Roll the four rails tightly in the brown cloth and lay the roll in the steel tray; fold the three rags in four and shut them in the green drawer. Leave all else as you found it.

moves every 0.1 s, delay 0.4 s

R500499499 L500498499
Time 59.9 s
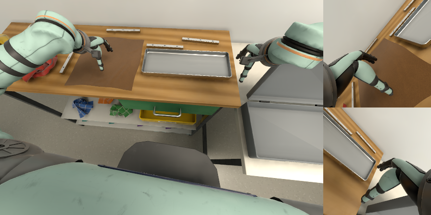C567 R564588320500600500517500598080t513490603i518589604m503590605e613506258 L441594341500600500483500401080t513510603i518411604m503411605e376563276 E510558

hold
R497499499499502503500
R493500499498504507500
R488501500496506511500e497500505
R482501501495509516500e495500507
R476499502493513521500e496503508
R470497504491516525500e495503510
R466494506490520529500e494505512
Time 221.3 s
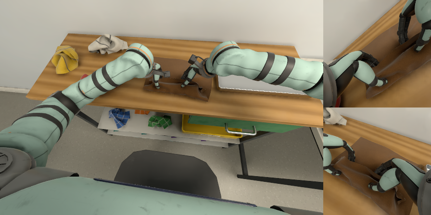C564 R518607327447582479512533594024t513521604i518558605m503558605e605558278 L493610330516598485487487402041t513488605i518434605m503433605e416590293 E508555

R498508497511500498500t494500501 L499501500502500495500
R498510498511500498500t491499501 L499501500502499495500
R498510499507500499500t489498501
hold
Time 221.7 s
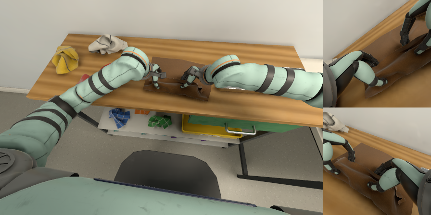C564 R519607326448585495513513598024t517521604i518558605m504557605e607561276 L493609330524596488487491401041t513487605i518434605m503434605e413592291 E508555

Rt486496501
Rt485495501
Rt483494501i500501500m500501500 Lt501499500
R500510500501501498500t481491500i500503500m500503500 L501502500502500499500t501498500
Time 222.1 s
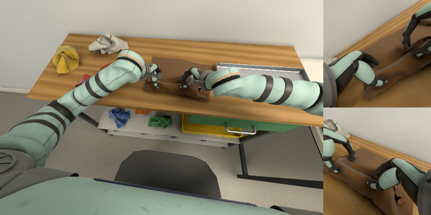C564 R518607327449586507512499599022t521523604i518558605m504558605e608566274 L493609331530595490487494401040t512487604i518434605m503434605e411594289 E508555

Rt480492500i500501500m500501500 L501502500503500498500t501499500m500501500
Rt478487499i500506500m500505500 L501502499504500497500t501495500i500503500m500502500
R500510500t477489499i500502500m500502500 L502503499505500496500t501489499i500507499m500504499
R500510500501500498500t474484498i500506500m500505500 L502504500506500496500t502481497i500511498m500506498
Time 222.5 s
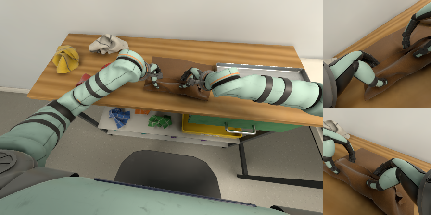C564 R518607327449586507512499599024t522522604i518558605m504559605e608566274 L493609331530595490487494401042t512489604i518434605m503434605e411594289 E508555

Rt473485498i500502500m500502500 L502505500506499496500t501480496i500511498m500507498
R503509499501500497500t473481497i500505500m500505500 Lt499485497
R508508498500500495500t472483496i500501500m500502500 L501504501502500499500t498494499i500502500m500505500
R511507497500500494500t471478495i500505500m500505500 Lt498496500m500505500
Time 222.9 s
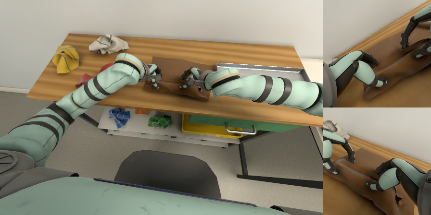C564 R519607327449586508513499599030t520520604i518563605m504563606e608566274 L493609331535594495487500401034t515484604i518439605m503437605e410596286 E508555

R512506497500499494500t470482494i500501500m500501500 Lt497505501i499497501m500501500
R512499498502499494500t498494499i500505500m500504500 L501504499t496507502i499494501m500502500
R512498497502500494500t516501504i500498500m500498500 Li500494502m500501500
R512499496502500495500t519514505i500491499m500495499 Lt497501501i500500501
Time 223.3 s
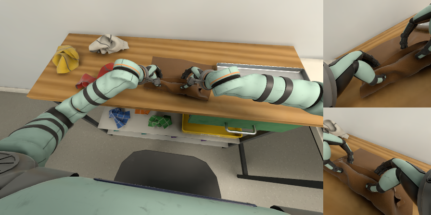C564 R521607327452587507513499599044t512510605i518566605m504567606e609565274 L494609331538592500487505401025t516477603i518443604m504437605e409598284 E508555

R513499497502500495500t514503502i500503500m500503500 Lt497494499i500508499m500504499
R510500498t507503500 L501504499t497487497i500513497m500506498
R504500499500500498500i500504500m500503500 Lt497489497i500509497
Rt502506500i500490499m500494499 Lt497493499i500505499m500505499
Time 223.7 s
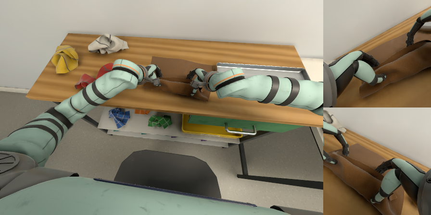C564 R526608325459591508513496599057t502499603i518568605m504569606e611562271 L493609331538593500487505401026t517477603i518439606m504438605e408597283 E508555

Rt501502500i500502500m500502500 Lt497496500i500503499m500503500
Lt496498500i500502500
Rm500505500 Lt496499501i500501500
Lt496500501m500502500
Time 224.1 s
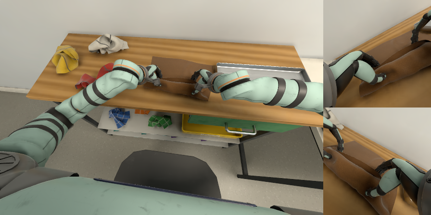C564 R529608325463593510512494599054t512504604i518570605m504571605e612562271 L494609331538593500487505401022t517476603i518444605m503438605e409597283 E508555

R500500501
Lt496500500
Lm500503499
hold
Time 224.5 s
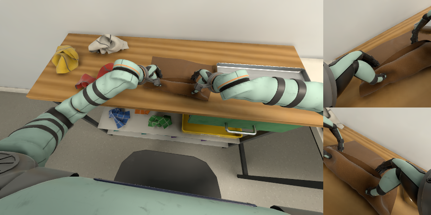C564 R529608325464593510512495599053t513506604i518572605m503572605e612562271 L494609331538593500487505401023t517477604i518444605m503438605e409597283 E508555

Rt500501500 Lt496501500i500499500
Lm500502500
R500498500 L500503499t496502501i500498500m500501500
R500497500 L500501499t496505501i500496500m500500499
R500496499 L500500499t496508501i500492500m500497500
R500495499 L500499499t495507500i500495500m500499499
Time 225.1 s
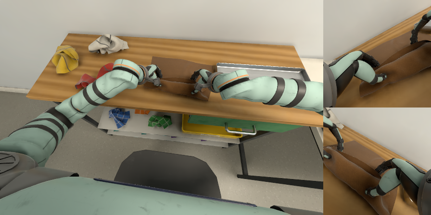C564 R529608325463593510512495599055t513505604i518572605m504573605e612562271 L494609331538593500487505401023t517477604i518444605m503439605e409597283 E508555

R499495499 L500497499t495512500i500493500m500495500
R499495499 L500495499500500500500t495509500i500498500m500499500
R501492499496500501500 L498492500496500501500t496510500i500496500m500496500
R504489500493500501500t500501500i500499500m500499500 L497488500493500501500t500503500
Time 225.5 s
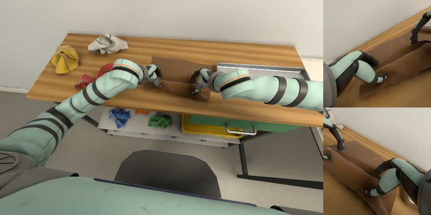C564 R529607324464593510512495599054t513506604i518572605m504573605e612561270 L494608330538593500487505401030t516480604i518438605m503437605e409597283 E508555

R505489501492500501500 L497486500492500501500t501500500
R504488501491500501500t500502500 L496486501492500501500t502499500i500498500
R504488501491500501500t500501500i500499500e500481503 L496487501491500501500i500499500m500499500
R504488501492500501500t500502500 L496487501491500501500i500499500
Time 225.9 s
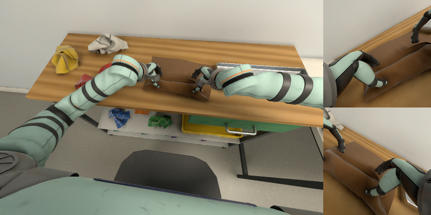C564 R530605324463593506512499599054t513506604i518572605m504573605e612559270 L493606331537593496487501401043t511490604i518434605m503434605e409596285 E508555

R505488500492500501500t500501500i500499500m500499500 L496486501492500501500
R504490500492500501500 L497487500493500501500
R502493500 L498492500496500501500
L499497500
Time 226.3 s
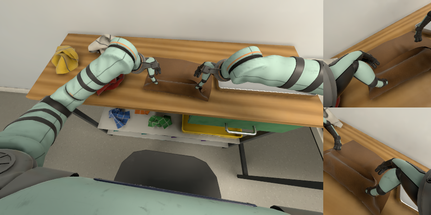C564 R532600325461592493513513598051t513507604i518571605m504572605e613550271 L491601331535592483487486402045t513490604i518432605m503432605e409589291 E508555

L500498499
hold
hold
hold
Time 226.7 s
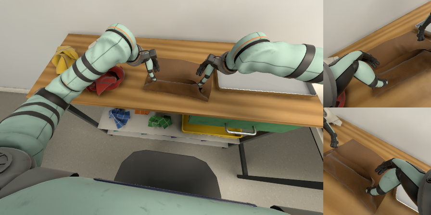C564 R533598325460591486512520597050t513508604i518571605m504571605e613547271 L490597331534591476488480403045t513490604i518432605m503432605e409585294 E508555

R500498499
L499500499
R499498498
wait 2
R500499500499500500500t499501500 L501499500499500500500t500499500i500501500
R497500504496500500500t500503500i500498500m500499500 L504500502496500501500t500496500i500502500m500501500e509500505
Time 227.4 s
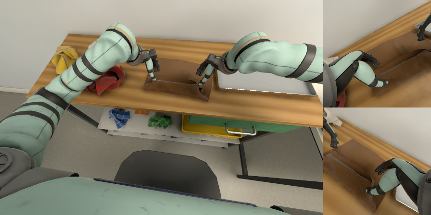C564 R533597325460591486512520597050t513508604i518571605m504571605e613547271 L490598331534591476488480403045t513490604i518432605m503432605e409585294 E508555

R493502507492500500500t500510500i500494500m500497500 L507501505492500501500t500491500i500506500m500503500
R492503509490500500500t500504500i500495500m500495500 L508502507491500501500t500499500i500501500m500501500
R493502510491500500500t500506500i500496500m500497500 L508502507491501502500t500493500i500505500m500503500
R493502509491500501500t499500500 L508502506491501502500t500499500i500502500
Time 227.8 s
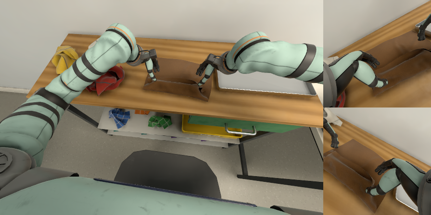C564 R533597325460591486512521597050t513508604i518571605m504571605e613547272 L491598331534591476488479403045t513490604i518432605m503432605e409585294 E508555

R492501508491499501500t500503500i500496500m500495500 L509502505491500501500m500501500
R492502509491499500500i500496500 L509502506491500502500t501492499i500506499m500503500
R492502509491500500500t500504500i500495500m500495500 L508502507491500502500t500497500i500504500m500504500
R492502509491500501500t500501500i500498500 L508502506491500501500m500504500
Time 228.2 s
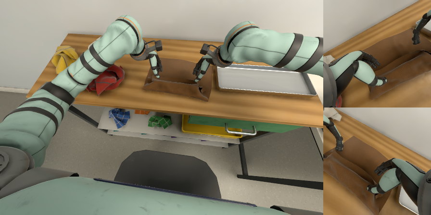C564 R530599329460587472512535593039t513515604i518565605m504567605e606547278 L494599334531587462488464407035t513484604i518437605m503434605e416581299 E508555

R493503509491500500500t500505499i500496499 L508502506491500501500t499499500i500502500m500504500
R493502509491500500500t500501500i500498500m500498500 L508502506492500502500i500502500m500504500
R493502508491500501500t500504500i500497500m500495500 L508502505492500502500t500496500i500503500m500501500
R495504502495500500500t500506499i500496499m500497499 L505504501t501489497i500507498m500503499
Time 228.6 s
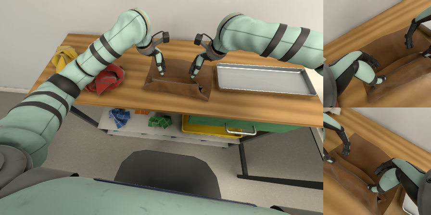C564 R527600333459582461511547587032t513517604i518561605m504562605e601547283 L498600337529582451488452413027t513479604i518441605m503437605e421579302 E508555

R498506497t500501500i500499500m500498500 L501506497t500499500i500501500m500501500
R499507494t500502500i500498500m500499500 L499506495t500494498i500504499m500504499
R500507494t501509498i500494499m500496499 L499506495t499506502i500496502m500501501
R500506495t500501500i500499500m500499500 L499506495500500500500i500497501m500500501
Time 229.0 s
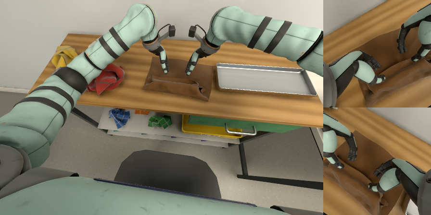C564 R523602337459575448510561579025t513520604i518558605m504558605e592548288 L502602339527575439490440421021t513477604i518444605m503441605e428575305 E508555

R499506495t500507498i500496499m500497499 L499506496t500505502i500497501e502508496
R499505495t499495501i500504501m500501501 L499504496t500502500
R500503496i500502501 L500502496m500501500
R500502496i500503501 L500501496
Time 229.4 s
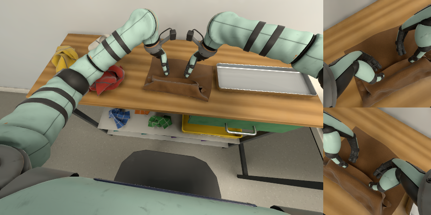C564 R523605335459575448510560579019t513524604i518555605m504557605e593550287 L502605338527575440490440421014t513473603i518447605m503444604e427577305 E508555

R500501496t500499501 L500501495i500501500
R500501496t500500501 L499502495
R499501496 L499501496t500499500
L499500498
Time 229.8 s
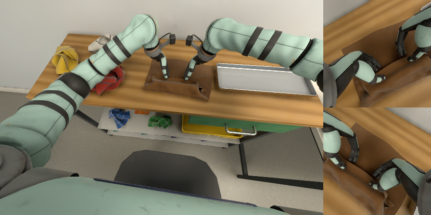C564 R523608333459575448510560579018t513525604i518555605m504556605e593551287 L501608337527575439490440421021t512477604i518444606m503443605e427580303 E508555

hold
R500499499m500499500
hold
Rt500502500i500498500m500498500 Lt500498500i500502500m500502500
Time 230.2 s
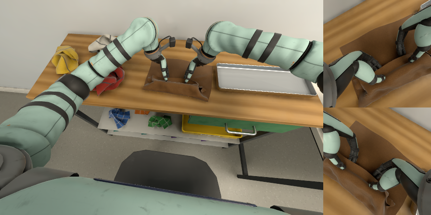C564 R522609332459575448510560579020t513523605i518556605m504556605e594552286 L501609335527575439490440421020t512478604i518445606m503444605e426581303 E508555

Rt500505499i500497500m500499500 Lt500496499i500504499
Rt501511497i500494498m500498499 Lt501492498i500506498m500503499
Rt500500499i500499500m500499500
Rt500499500i500499500m500498500
Rt500499500m499500500
Rt500498501m500499500 Lt500496499i500501500m500501500
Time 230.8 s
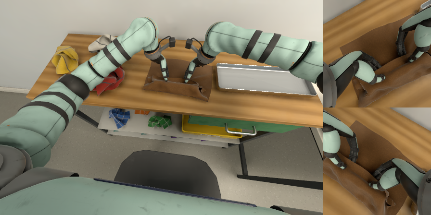C564 R522609332459575448510560579015t513526604i518554605m504554605e594552287 L501609335527575439490440421017t513476604i518447605m503446605e426581303 E508555

Rt500501500i500499500 Lt500496500i500502500
Rt501505499i500496499m500497500 Lt500497500m500501500
Rt500503500i500496500m500496500 Lt500499500m500501500
Rt500502501m500496500 Lt499501500m500501500
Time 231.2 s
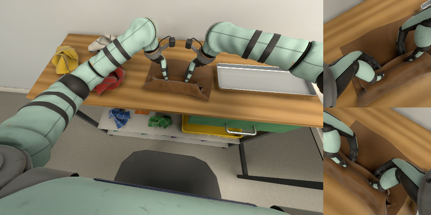C564 R522609332459575448510560579012t513528604i518552605m503553605e594552286 L501609335527575439490440421008t514470603i518451604m503448604e426581303 E508555

Rt499501501i500497501m500495500 Lt499500500m500502500
Rt500502500i500496500m500495500 Lt500499500i500501500
Rt500504500i500495500m500495500 Lt499501502i500500502m500503501
Rt500504500i500495500m500495500 Lm500503501
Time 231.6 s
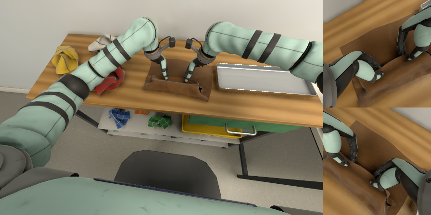C564 R522609332459575448510560579006t513530604i518548605m503549605e594552286 L501609335527575439490440421004t514467602i518453604m503449604e426581303 E508555

Ri500495499m500495500 Lt499500502i500502501m500504501
Rt500505500i500494498m500495500 Lt500497501i500505500m500505500
Rt500506500m500495500 Lt500495500i500506500m500506500
Lt500494500i500506500m500506500
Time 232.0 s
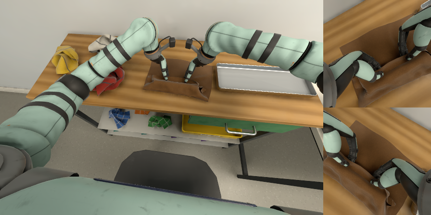C564 R522609332459575448510560579000t513532604i518545606m503544605e594552286 L501609335527575439490440421003t513468603i518452605m503451605e426581303 E508555

Rt501509497m500497498 Lt500493499i500506498m500501499
Rt501514495i499492497m501495497 Lt500492499i500505499m500501499
Rt501518493i498489496m501494497 Lt501490497i499507498m500505498
Rm501494497 Lt502487495i498508497
